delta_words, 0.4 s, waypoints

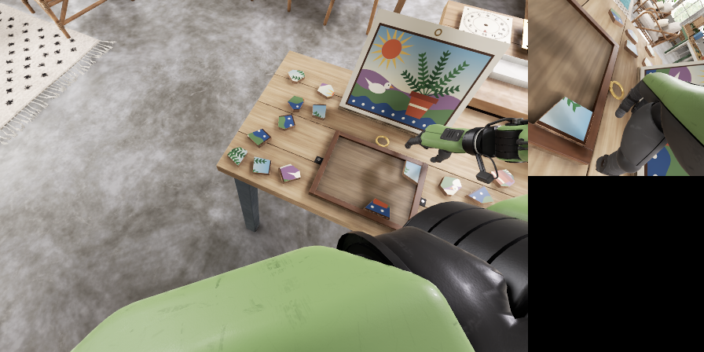R 451 635 382, 14 97 21, -81 -1 59, 40, tips 15 10 125, 15 85 126, 7 44 74, -10 40 66. Base. Head -17 64. Camera 683, 0 90 44, 100 0 0

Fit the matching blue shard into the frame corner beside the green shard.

R left 1 away 1 tipaway 0 close 1t500500500i500500500m500500498r500500500 B500500615
